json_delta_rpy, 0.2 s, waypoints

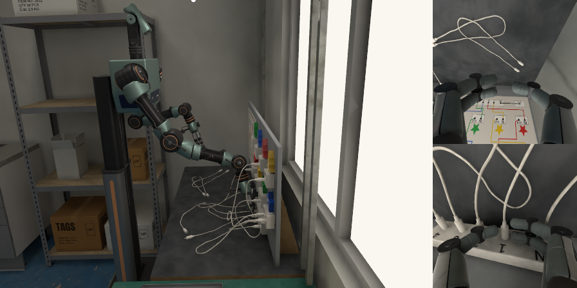R 588 -313 48, 23 -24 -94, 1 97 -24, 18, tips 0 -18 130, 12 16 130, -12 17 130. L 335 261 220, 37 0 -93, 1 100 0, 22, tips 0 20 129, 12 -19 131, -12 -19 130. Base. Camera 454 -1617 740, -1 96 -27, 100 0 -3

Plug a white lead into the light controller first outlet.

{"right": {"position": {"x": -0.3, "y": 0.5, "z": 0.1}, "grip": 0.17, "thumb": {"thumb_x": 0.0, "thumb_y": -1.5, "thumb_z": -0.5}, "index": {"index_x": 0.0, "index_y": 2.7, "index_z": 0.1}, "middle": {"middle_x": 0.0, "middle_y": 3.4, "middle_z": 0.2}}, "left": {"position": {"x": 0.0, "y": 0.2, "z": -0.1}, "thumb": {"thumb_x": 0.0, "thumb_y": 0.6, "thumb_z": 0.3}, "index": {"index_x": 0.0, "index_y": -0.2, "index_z": 0.2}, "middle": {"middle_x": 0.0, "middle_y": 0.1, "middle_z": 0.2}}, "base": {"forward": 0.1, "left": 0.0, "turn_left": 0.0}}
